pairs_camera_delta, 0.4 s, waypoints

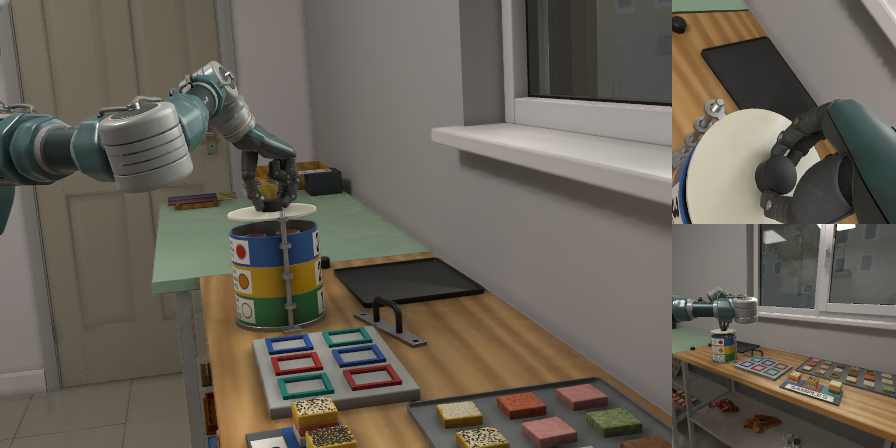R -110 -39 1465, 8 98 18, 80 -17 57, 29, tips 15 25 124, 24 69 125, 6 68 125, -10 43 56, -22 42 51. Base. Camera 1272, -7 -98 -18

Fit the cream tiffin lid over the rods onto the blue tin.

position x=+1 y=+2 z=+0 grip=-15 thumb thumb_x=+0 thumb_y=+11 thumb_z=-2 index index_x=-1 index_y=-7 index_z=-2 middle middle_x=+0 middle_y=-4 middle_z=-1 ring ring_x=+0 ring_y=+0 ring_z=+0 little little_x=+0 little_y=+0 little_z=+0 | base forward=+0 left=+0 turn_left=+0.0
